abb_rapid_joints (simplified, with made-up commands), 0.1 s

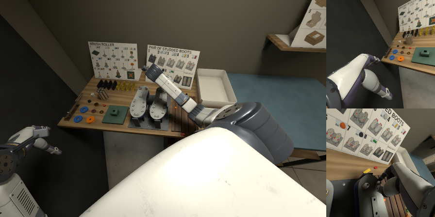R joints 24 27 -11 98 -8 -114 78, 531 -412 132, 0 0 -100, 16 -99 0, 4, tips 15 33 124, 17 59 125, 7 45 62, -10 42 56, -22 41 51. L joints 19 18 -10 135 12 -102 28, 497 198 253, 18 -9 -98, -98 -8 -18, 96, tips 15 12 123, 21 -106 124, 4 -106 125, -13 -107 122, -28 -104 102. Torso joints 819. Base. Head -40 54. Camera 106 -46 672, 45 -37 -81, -64 -77 0
T_ROB_R: MoveAbsJ [24.1,27.1,-10.8,98.4,-8.5,-114.0,77.7], v10, fine, tool0;
T_ROB_R: g_MoveTo 3.5;
T_ROB_R: Set_thumb [15.0,33.5,124.4];
T_ROB_R: Set_index [16.5,59.2,125.4];
T_ROB_R: Set_middle [6.7,44.8,62.3];
T_ROB_R: Set_ring [-9.9,42.4,56.2];
T_ROB_R: Set_little [-21.8,41.1,51.3];
T_ROB_L: MoveAbsJ [18.6,18.1,-10.1,134.8,12.1,-101.9,27.5], v10, fine, tool0;
T_ROB_L: g_MoveTo 96.0;
T_ROB_L: Set_thumb [15.1,12.0,123.1];
T_ROB_L: Set_index [21.1,-105.7,124.2];
T_ROB_L: Set_middle [4.0,-106.2,125.3];
T_ROB_L: Set_ring [-12.5,-106.9,121.5];
T_ROB_L: Set_little [-28.1,-104.4,102.2];
Set_torso [818.9];
Set_base [0.0,0.0,0.0];
Set_head [-39.5,54.3];

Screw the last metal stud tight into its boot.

T_ROB_R: MoveAbsJ [24.2,27.1,-10.9,98.5,-8.5,-114.1,77.6], v10, fine, tool0;
T_ROB_R: g_MoveTo 3.9;
T_ROB_R: Set_thumb [15.0,31.5,124.4];
T_ROB_R: Set_index [16.5,60.2,125.4];
T_ROB_R: Set_middle [6.7,44.8,62.2];
T_ROB_R: Set_ring [-10.0,42.7,56.1];
T_ROB_R: Set_little [-21.4,41.1,51.2];
T_ROB_L: MoveAbsJ [18.6,18.1,-10.0,134.7,12.1,-101.9,27.5], v10, fine, tool0;
